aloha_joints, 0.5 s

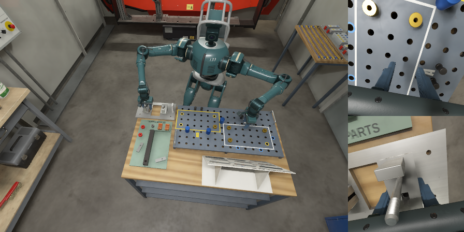R joints 104 46 -122 86 -78 68 13, 517 -294 854, 1 0 -100, 38 -93 0, 45. L joints 108 87 -105 111 -88 92 -44, 367 432 933, 0 0 -100, -93 -38 0, 43. Torso joints 349. Base. Camera 1129 314 1915, -49 -29 -82, -48 88 -3
[1.884, 1.521, -1.839, 1.944, -1.539, 1.602, -0.762, 0.39, 1.808, 0.803, -2.132, 1.500, -1.369, 1.193, 0.226, 0.41, 0.349, 0.000, 0.000, 0.000]

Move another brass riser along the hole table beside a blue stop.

[1.933, 1.735, -1.858, 1.776, -1.615, 1.650, -1.137, 0.42, 1.814, 0.801, -2.132, 1.501, -1.365, 1.204, 0.227, 0.32, 0.348, 0.000, 0.000, 0.000]
